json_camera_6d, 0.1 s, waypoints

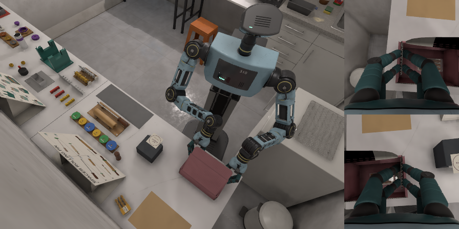R 112 207 1152, -42 79 45, -74 -58 33, 0, tips 19 -7 132, 19 7 132, -19 6 131, -19 -7 130. L 284 327 1090, -38 82 43, -82 -51 24, 0, tips 19 7 130, 19 -7 131, -19 -8 130, -19 6 130. Base. Camera 1253, 7 -54 -84
{"right": {"position": [0.112, 0.207, 1.152], "rotation": [-0.518, 0.195, -0.833, -0.745, -0.582, 0.326], "gripper": 0.000, "thumb": [0.019, -0.007, 0.132], "index": [0.019, 0.007, 0.132], "middle": [-0.019, 0.006, 0.131], "ring": [-0.019, -0.007, 0.130]}, "left": {"position": [0.284, 0.327, 1.090], "rotation": [-0.416, 0.267, -0.869, -0.825, -0.514, 0.236], "gripper": 0.000, "thumb": [0.019, 0.007, 0.130], "index": [0.019, -0.007, 0.131], "middle": [-0.019, -0.008, 0.130], "ring": [-0.019, 0.006, 0.130]}, "base": [0.000, 0.000, 0.000]}

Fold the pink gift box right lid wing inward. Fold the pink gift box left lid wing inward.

{"right": {"position": [0.120, 0.208, 1.167], "rotation": [-0.478, 0.058, -0.876, -0.727, -0.587, 0.357], "gripper": 0.000, "thumb": [0.019, 0.008, 0.125], "index": [0.019, -0.014, 0.121], "middle": [-0.019, -0.013, 0.120], "ring": [-0.019, 0.010, 0.121]}, "left": {"position": [0.290, 0.326, 1.106], "rotation": [-0.330, 0.167, -0.929, -0.833, -0.514, 0.204], "gripper": 0.000, "thumb": [0.019, -0.006, 0.125], "index": [0.019, 0.010, 0.121], "middle": [-0.019, 0.011, 0.121], "ring": [-0.019, -0.009, 0.122]}, "base": [0.000, 0.001, 0.000]}
